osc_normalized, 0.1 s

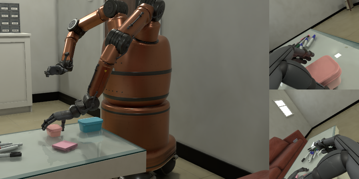R 417 -133 678, 10 99 -6, 99 -10 0, 81, tips 13 -10 103, 18 89 104, 3 90 105, -11 90 102. L 556 142 457, 28 -41 -87, -95 0 -31, 81, tips 13 10 103, 18 -89 104, 3 -89 105, -11 -90 102. Camera 1173 1721 958, -55 -81 -19, -83 56 1

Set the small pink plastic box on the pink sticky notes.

[0.000, 0.000, 0.000, 0.000, 0.000, 0.000, -1.00, 0.000, 0.000, 0.000, 0.000, 0.000, 0.000, 0.000, 0.000, 0.000, 0.000, 0.000, 0.000, 0.002, -0.006, -0.011, 0.000, 0.000, 0.000, -1.00, 0.000, 0.000, 0.000, 0.000, 0.000, 0.000, 0.000, 0.000, 0.000, 0.000, 0.000, 0.000]
